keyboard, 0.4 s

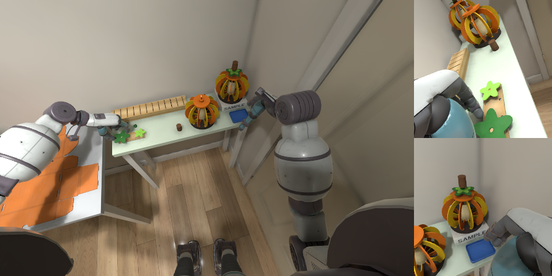R 164 547 434, -47 88 9, 41 12 91, 119, tips 21 -14 152, 30 130 154, 6 130 155. L -437 726 454, 3 100 2, -83 4 -55, 35, tips 21 -20 153, 21 -96 155, 8 -54 93. Base. Camera 758, 0 86 51, 100 0 0

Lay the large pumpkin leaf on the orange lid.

L> f4 x3 thumb 0 -3 0 index 0 3 0
